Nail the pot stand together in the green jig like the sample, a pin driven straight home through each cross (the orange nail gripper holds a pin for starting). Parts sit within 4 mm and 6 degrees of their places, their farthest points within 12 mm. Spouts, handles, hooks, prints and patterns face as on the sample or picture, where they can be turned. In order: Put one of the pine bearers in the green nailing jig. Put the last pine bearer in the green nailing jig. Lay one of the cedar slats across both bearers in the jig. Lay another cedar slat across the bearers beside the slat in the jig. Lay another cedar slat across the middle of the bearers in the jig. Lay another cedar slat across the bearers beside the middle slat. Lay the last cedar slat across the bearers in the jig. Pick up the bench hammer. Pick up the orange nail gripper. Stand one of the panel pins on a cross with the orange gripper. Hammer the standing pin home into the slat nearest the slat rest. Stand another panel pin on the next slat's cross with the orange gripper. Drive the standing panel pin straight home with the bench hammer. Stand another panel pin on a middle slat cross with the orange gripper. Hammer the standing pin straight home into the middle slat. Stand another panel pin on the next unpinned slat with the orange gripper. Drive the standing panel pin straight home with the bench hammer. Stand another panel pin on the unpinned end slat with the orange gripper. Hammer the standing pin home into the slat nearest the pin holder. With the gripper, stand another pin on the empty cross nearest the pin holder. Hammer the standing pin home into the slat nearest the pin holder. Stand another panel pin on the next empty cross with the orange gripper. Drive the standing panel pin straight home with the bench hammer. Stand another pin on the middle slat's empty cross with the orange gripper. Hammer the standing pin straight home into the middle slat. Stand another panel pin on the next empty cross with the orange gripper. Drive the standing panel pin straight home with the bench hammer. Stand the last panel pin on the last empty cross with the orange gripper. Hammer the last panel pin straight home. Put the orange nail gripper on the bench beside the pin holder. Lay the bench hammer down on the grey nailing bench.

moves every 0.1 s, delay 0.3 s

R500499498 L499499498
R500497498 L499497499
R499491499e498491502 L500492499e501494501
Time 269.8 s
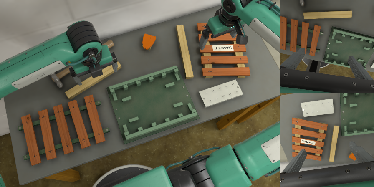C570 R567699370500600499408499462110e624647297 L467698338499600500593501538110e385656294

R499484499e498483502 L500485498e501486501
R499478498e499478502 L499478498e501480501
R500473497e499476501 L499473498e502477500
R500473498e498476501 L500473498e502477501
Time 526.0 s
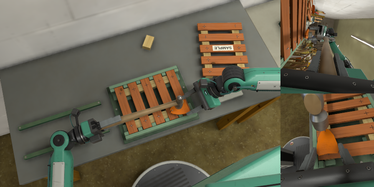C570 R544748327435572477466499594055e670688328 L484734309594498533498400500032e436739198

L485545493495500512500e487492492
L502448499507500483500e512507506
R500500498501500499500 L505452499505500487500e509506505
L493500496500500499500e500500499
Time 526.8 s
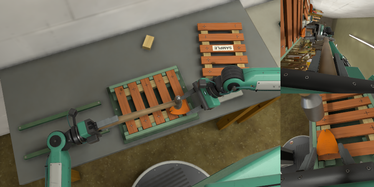C570 R544748327436573477465499594055e669688329 L483725309594489532490401497032e437739198

Le504503502
Le504503502
Le504503501
L501494499501500496500e505503502
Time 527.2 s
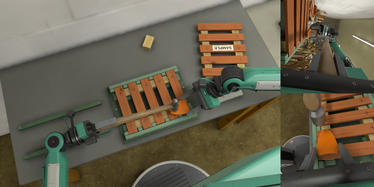C570 R544748327436574477465499594055e669688329 L482727308594491532492400497032e436739197

L508479501503500491500e511507506
L515463504505500485500e519512510
L517453505506500482500e522514513
L512466504504500488500e516510511
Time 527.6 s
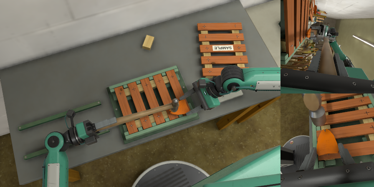C570 R544748327436574477465499594055e669688329 L482726308594491532491400497032e436739198

L494545497496500513500e490494496
L478608492489500531500e474483487
L492527495497500507500e494496496
L513419503509500474500e524515513
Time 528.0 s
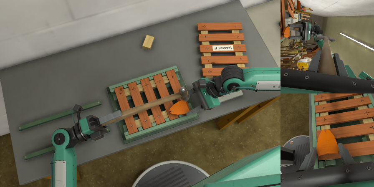C570 R544748327436573477465499594055e669688329 L488711311591473531474404492032e443743201

R500500499 L507475500503500494500e504503504
R500502499 L485577492493501521500e484490492
L493525496497500506500e494497497
R498500498500500499500 L512419504509500474500e523514513
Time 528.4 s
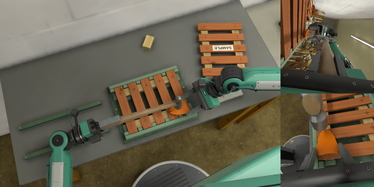C570 R544748327437574477465499594055e669688329 L486719310593482532483402495032e440741200

L506474500503500494500e505503504
R500501498 L485577492493501521500e485490492
R498501498 L493524496497500505500e495497497
R498500498 L512418503509500473500e523514512
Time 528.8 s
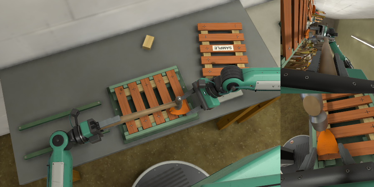C570 R544749327437574477465499594055e669688329 L486720311593482532483402495032e440741200

L507474500503500494500e505503504
R499501498 L486576492493501521500e485490492
L492526496497500506500e495497497
R498500498 L511419504509500474500e523514512
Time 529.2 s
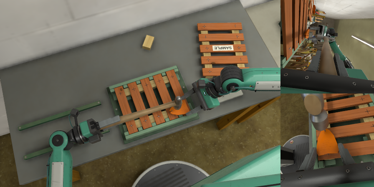C570 R544749327437574477465499594055e669688328 L486720310593483532484401495032e440741200

L506474501502500494500e504503504
R499501498 L486577492493500520500e486491492
L493523496497500505500e496498497
R498500498500500499500 L512415503510500473500e524514513
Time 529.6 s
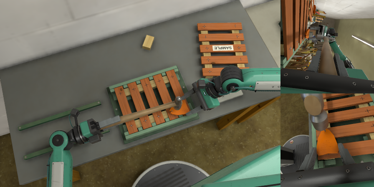C570 R544750327437574477465499594055e669689328 L486720310593484532485401495032e440741200

L506471500503500493500e504503504
R498501498 L484578492493501520500e486491492
L486544494495500511500e490494494
R497500498 L502447500506500482500e513508505
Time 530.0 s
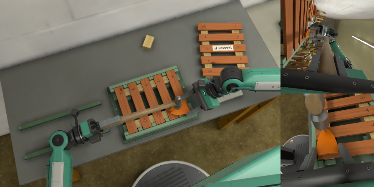C570 R544750327437574477466499594055e669689328 L486720311593484532485401495032e440741200

L505453499505500488500e507505504
L493500495501501498500e501500499
L490520495498500503500e497498497
Le501501500
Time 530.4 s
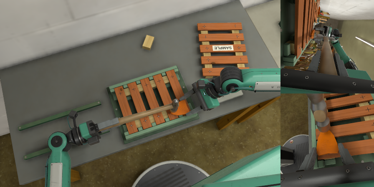C570 R544751327437574477466500594055e669689328 L484727310594491533491400498032e438740198

Le505503502
Le505503502
L500498499e505503502
Le504503502
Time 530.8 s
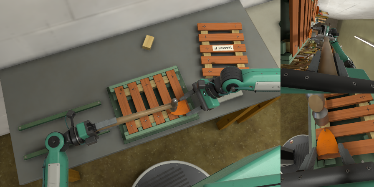C570 R544751327437574477466499594055e669689328 L481729309594493532494400498032e436739197

R498499498500501500500 Le504502502
R498499495500508500500 Le504502502
R499499493500515501500 Le504503502
R499499490500518501500 Le504503502
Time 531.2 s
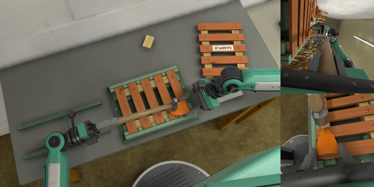C570 R544751327437574477466499594055e669689328 L482729309594493532493400498032e436739198

R499499490500518500500 Le504503502
R499499490500519500500 Le504502502
R500499490500518501500 Le504502502
R501499492500514501500 Le504502502
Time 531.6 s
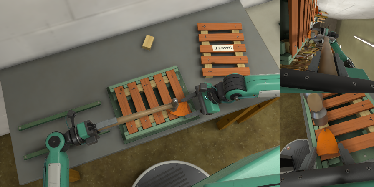C570 R544751325434574489483499599055e671689326 L482729309594493532493400498032e436739198

R503499494500511501500 Le504503502
R505498496 Le504503502
R507498497500502500500 Le504502502
Le504502502
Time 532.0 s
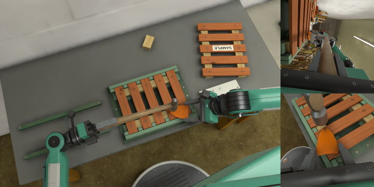C570 R545751322433574506508499600055e673694320 L482729309594493532493400498032e437739198

Le504503502
R503499499 Le503503502
Le503502502
Le504502502
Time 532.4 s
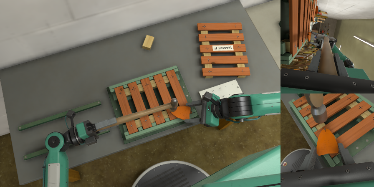C570 R546751321433573510514499599055e675694318 L481729309594492532493400498032e437739198

Le504503502
R503499498500501499500 Le504503502
R503499496499506499500 Le504502502
R502499494499509500500 Le504502502
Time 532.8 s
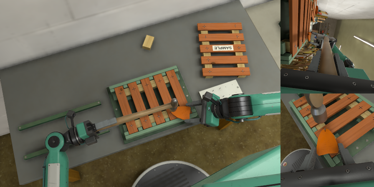C570 R546751321433573510514499599055e675694318 L481729309594492532493400498032e436739198

R504500498499502500500 Le504503502
R504499503500491500500 Le504503502
R504499507500485500500 Le504502502
R503499507500486500500 Le504502502
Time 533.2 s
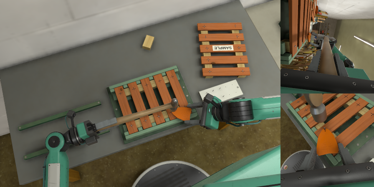C570 R547751319434574514522501598055e675697316 L482729309594493532493400498032e437739198

R502499500500498500500 Le504503501
R501499493500508500500 Le503503501
R500499493500509500500 Le503502502
R500498497 L500497498e504502502
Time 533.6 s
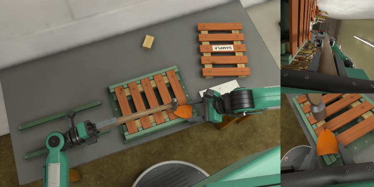C570 R548751323433574503505500600055e676689320 L482729309594493532493400498032e437739198

R500499499 Le504503502
Le504503502
Le504502502
Le504502502
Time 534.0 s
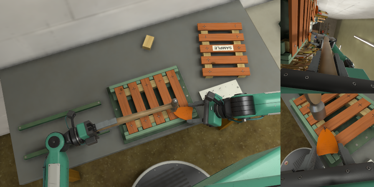C570 R548751321433574509514501599055e676692318 L482729308594493532493400498032e436739198

Le504503502
Le504503502
R503495499 Le504502502
R508488499500499500500 Le504502502
R507487505500495500500 Le503502502
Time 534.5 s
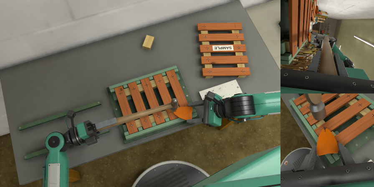C570 R548751321433574509514501599055e676692318 L482729309594493532493400498032e437739198

R501492515500488500500 Le503503502
R495497523500483500500 Le504503502
R493498526500482500500 Le504503502
R493498525500482500500 Le504502502
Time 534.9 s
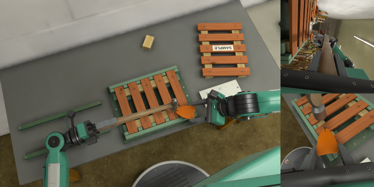C570 R550747322433574507511501599055e678686319 L482729308594493532493400498032e437739198

R493498524500482501500 Le504502501
R494498521500484501500 L501498497e505503501
R495498518500487500500 L502500496502500496500e507504500
R496498511500491500500 L502500496e507504500
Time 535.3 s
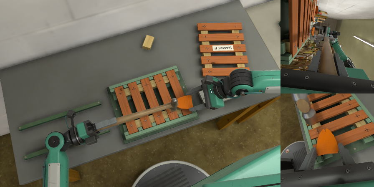C570 R548747333434574490485501599055e674683326 L481729309594493532493400498032e436739198

R498499504 L501499498e505503501
Le504503502
Le504503502
Le504502502
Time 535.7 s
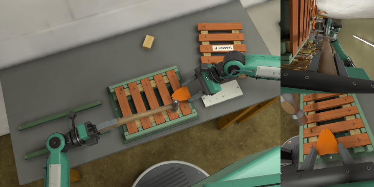C570 R546746341436573477467501594055e669685330 L482730308594491532491400497032e438739197

Le504502502
Le504502502
L505487500502500494500e507505504
L513468503504500488500e514509508
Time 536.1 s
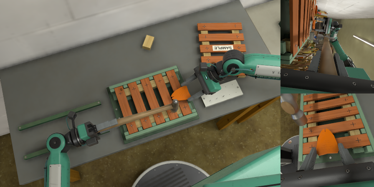C570 R546746341436573476466501594055e669686331 L482730308594491532492400497032e438739197

L517453505506500483500e520513512
L517449505506500482500e522513514
L504501500500500499500e504503503
L484593493491500527500e478486490
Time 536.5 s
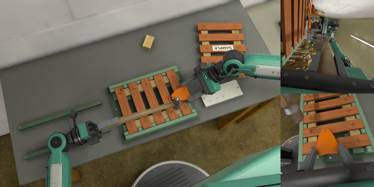C570 R545747341436573476466501594055e669686331 L484724309593485532486401495032e439741198

L482581493492500523500e480488490
L505458500505500485500e514508507
L515434503507500480500e518511510
L494538495497501510500e493495498
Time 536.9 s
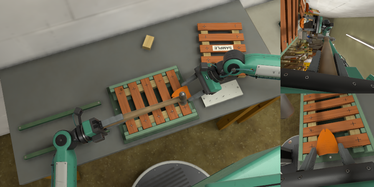C570 R546746341436573476466501594055e669686331 L486730310594491533491400497032e439741198

L486568494493500518500e485492492
L503458501505500486500e512508507
L512433503507500480500e518511509
L493539495497500510500e494495497
